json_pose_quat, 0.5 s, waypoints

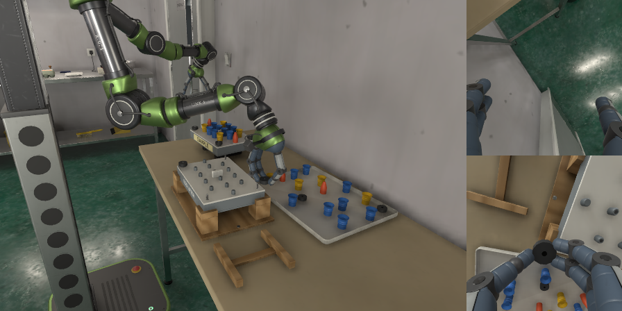R 429 -540 153, 0 4 -100, -30 95 4, 19, tips 0 -20 145, 12 19 146, -12 14 146. L 647 448 194, 0 1 -100, -77 64 1, 126, tips 0 75 145, 12 -74 147, -12 -74 147. Base. Camera -23 -1156 535, 45 80 -38, 87 -49 1
{"right": {"position": [0.429, -0.540, 0.153], "rotation": [0.000, -0.149, 0.989, 0.018], "gripper": 0.019, "thumb": [0.000, -0.020, 0.145], "index": [0.012, 0.019, 0.146], "middle": [-0.012, 0.014, 0.146]}, "left": {"position": [0.647, 0.448, 0.194], "rotation": [0.001, 0.423, -0.906, -0.003], "gripper": 0.126, "thumb": [0.000, 0.075, 0.145], "index": [0.012, -0.074, 0.147], "middle": [-0.012, -0.074, 0.147]}, "base": [0.000, 0.000, 0.000]}

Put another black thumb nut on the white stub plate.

{"right": {"position": [0.280, -0.480, 0.169], "rotation": [-0.006, -0.216, 0.976, 0.020], "gripper": 0.004, "thumb": [0.000, -0.010, 0.141], "index": [0.012, 0.009, 0.144], "middle": [-0.012, 0.006, 0.143]}, "left": {"position": [0.647, 0.449, 0.193]}}
